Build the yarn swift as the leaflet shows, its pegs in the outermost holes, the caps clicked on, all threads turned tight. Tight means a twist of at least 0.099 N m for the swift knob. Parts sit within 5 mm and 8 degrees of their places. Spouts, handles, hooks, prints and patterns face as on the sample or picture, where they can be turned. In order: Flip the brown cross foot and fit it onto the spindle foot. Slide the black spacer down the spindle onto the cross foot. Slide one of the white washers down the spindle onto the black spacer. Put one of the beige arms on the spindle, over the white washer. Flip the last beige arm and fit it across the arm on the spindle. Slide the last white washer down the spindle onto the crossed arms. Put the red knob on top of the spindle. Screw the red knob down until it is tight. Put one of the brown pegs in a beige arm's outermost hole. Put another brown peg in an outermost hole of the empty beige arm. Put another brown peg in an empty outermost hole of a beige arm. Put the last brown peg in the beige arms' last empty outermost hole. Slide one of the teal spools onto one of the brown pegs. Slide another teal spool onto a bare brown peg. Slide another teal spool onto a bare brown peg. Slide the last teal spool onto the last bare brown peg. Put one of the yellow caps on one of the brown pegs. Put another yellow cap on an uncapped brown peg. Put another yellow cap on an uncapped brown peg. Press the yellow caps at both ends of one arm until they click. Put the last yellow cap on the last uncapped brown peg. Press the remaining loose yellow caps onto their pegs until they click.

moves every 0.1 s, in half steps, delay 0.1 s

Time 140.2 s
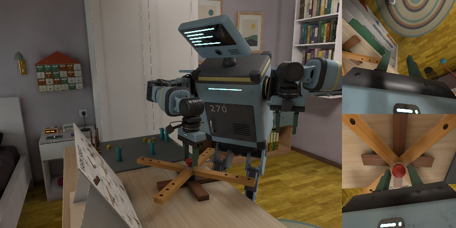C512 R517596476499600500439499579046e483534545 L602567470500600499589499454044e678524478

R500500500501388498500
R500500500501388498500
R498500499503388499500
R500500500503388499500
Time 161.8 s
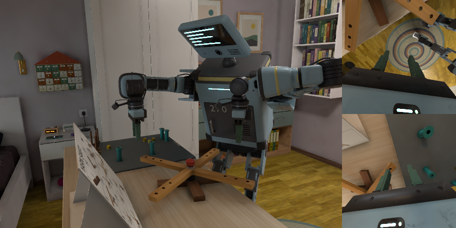C512 R459580516499600500463500593046e448528590 L566582496500600500529500596052e637514466

R413500559501450498500 L457520541500430500500
R413500559501450498500 L459518542500430500500
R414496558501448498500e493498553 L461516543499430502500
R416498559503448499500 L461520546500430500500
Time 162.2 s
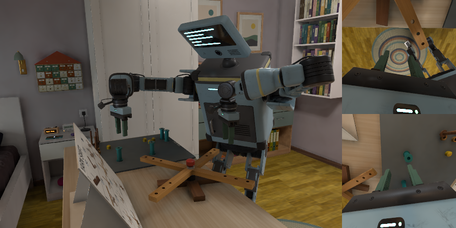C512 R440580529499600499431500573046e445530605 L556586505500600500477500597052e623512467

R416498559500450500500 L462520545500430500500
R415502561501450498500 L462524545500430500500
R413498559501448498500 L463526543499432502500
R414500558502448501500 L472530534500444500500
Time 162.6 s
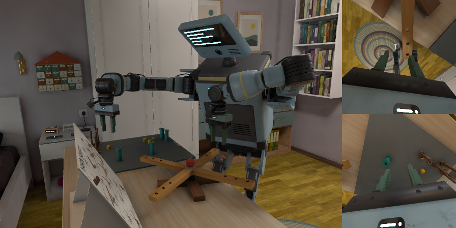C512 R422580542500600499409500543046e444531615 L548590515500600500432500574052e609512470

R417504557502450501500 L483532522500466500500
R431510547500460500500 L490524510500484500500e477502509
R454522532500474500500 L495512504e489498505
R477524516500486500500
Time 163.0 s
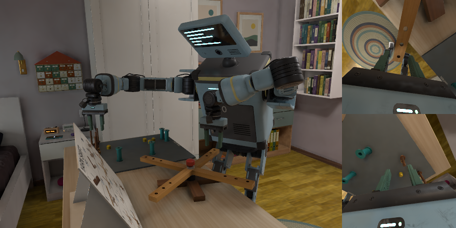C512 R406582553499600499401499512046e444532620 L545596520500600500417500556052e600513473

R491514506
hold
hold
hold
hold
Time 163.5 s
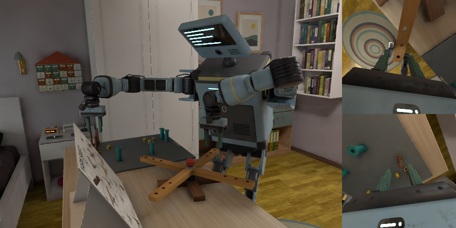C512 R404584554499600499400499508046e444533621 L545596520500600500418500557052e600513473

R498520499500500500484 L498522499500498500500
R497544498501500498500 L498544499
R497570498 L498548499500498500500
R498582499e498516492 L498536499
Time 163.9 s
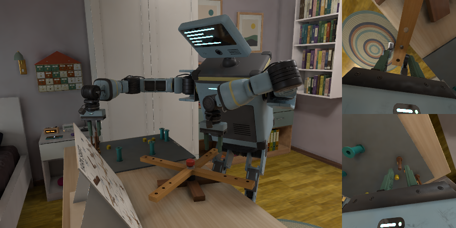C512 R403590554500600500400500508030e444535620 L545602519500600500417500556052e599516473

R499576502e499518494 L500520500
R500560500
R502544501
R502530501
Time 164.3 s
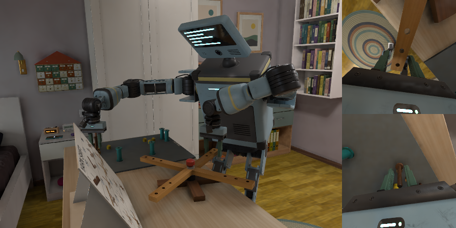C512 R403606554500600500400500508030e443539619 L544606519500600500417500556052e598519473

R500516500
hold
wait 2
R500500500500500500470 L500500500500500500471
hold
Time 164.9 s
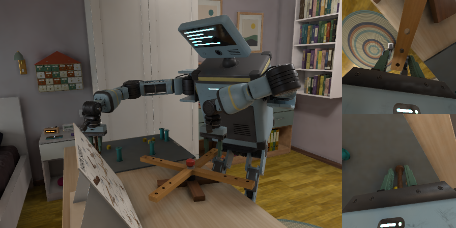C512 R403608554500600500400500508030e444540618 L544606519500600500417500556052e598519473

hold
hold
hold
hold
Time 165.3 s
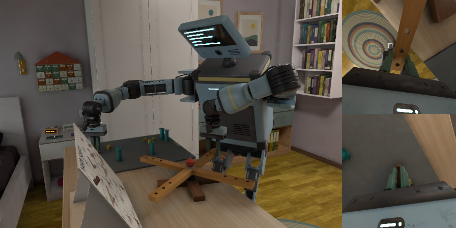C512 R403609554500600500400500508009e444540618 L544606519500600500417500556031e598519473

R503490499 L505500496500504500500
R505474496 L515500489500512500500
R512460493 L529500479500520500500
R518456491500498500500 L540500467500528500500
R529454486 L545500458500534500500e558492482
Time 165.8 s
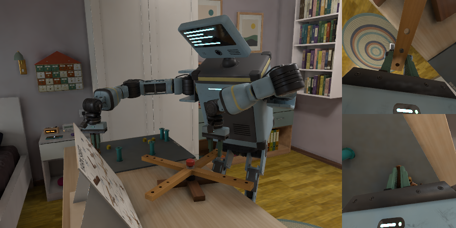C512 R404604553500600500400500508009e443539619 L548606517500600500422500562031e602519471

R540454481500498500500 L544500453500536500500
R547460477500496500500 L540500452500534500500
R553472476501496498500 L535500449498534499500
R558478472501496498500 L532500447498534499500
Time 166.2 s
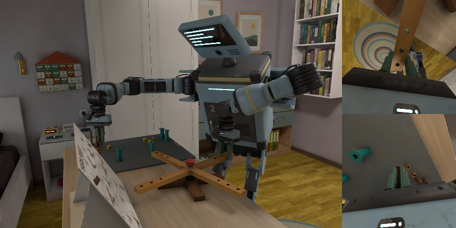C512 R412594549500600500400500506009e444536620 L557606507499600501441499581031e615518467

R562482470500496500500 L528500444500534500500e555496494
R562486470500496500500 L525500442500534500500
R562490470500496500500 L522500440500534500500
R562492470500494500500e500488478 L517500439499534502500
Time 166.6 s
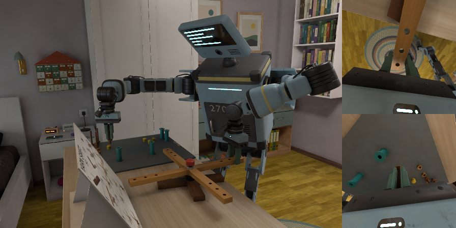C512 R426590543500600500400500503009e444534618 L563606495500600501465499594031e627518465

R565490469 L513500439497534501500
R565490469500496500500 L510500436497534501500
R564492471501496498500 L504500437499534502500
R565490469501494498500 L500498437500534500500
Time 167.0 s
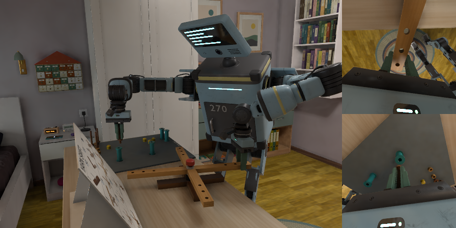C512 R439588537499600500400499499009e444533613 L567606482500600500491500600031e636519465

R562490470 L495498436500534500500
R562492470498496499500 L492500437499534502500
R563492468498496499500 L487500438499534502500e496500499
R563494468500496500500 L483498440499534502500
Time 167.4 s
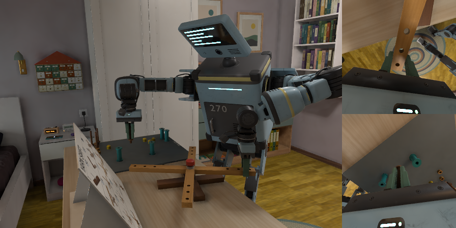C512 R453586530500600500400500496009e444532606 L566606468500600500518500598031e638522465

R565494469500494500500 L477498438499536502500
R561500471e509490458 L475500441499534502500
R561508471500496500500 L472498442499534502500
R554516474500496500500 L467498446499534502500
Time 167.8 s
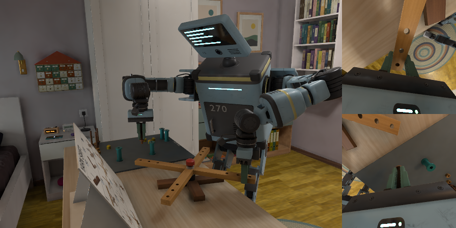C512 R467585523500600500400500493009e446531597 L562606455501600500543500590031e633523464

R542522481 L463498448501534503500
R529524486498498499500 L466498455501530503500
R518528491 L472498466501524503500
R511522495 L480498479499514502500
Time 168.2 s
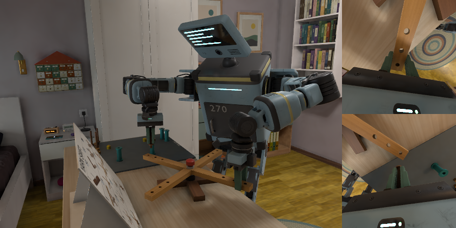C512 R477589519500600500400500491009e448532590 L555606444501600500565499576031e625527464

hold
R500502500
hold
hold
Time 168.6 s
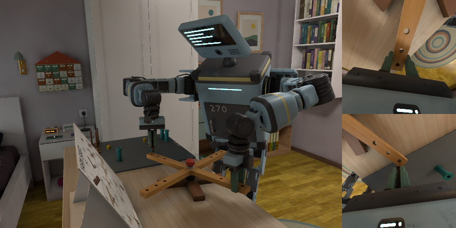C512 R478592518500600500400500490009e448533589 L552606441501600499570500572031e622528464

hold
L500500500502500501515
hold
hold
hold
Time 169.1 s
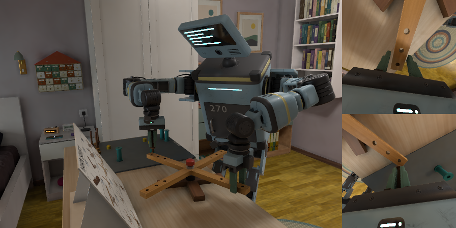C512 R478592518500600500400500490009e448533589 L552606441500600500570500571046e623528464

L500488500
L501468498
L506462495
L516476487502500501500e516484501
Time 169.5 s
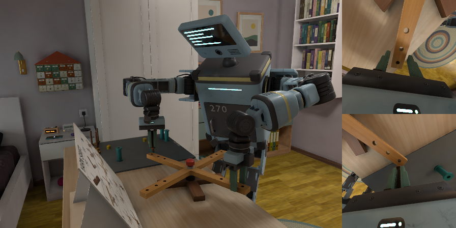C512 R478592518500600500400500490009e448534589 L552603441500600500570500572046e623526464

L517490485
R500500500
L501500498
hold
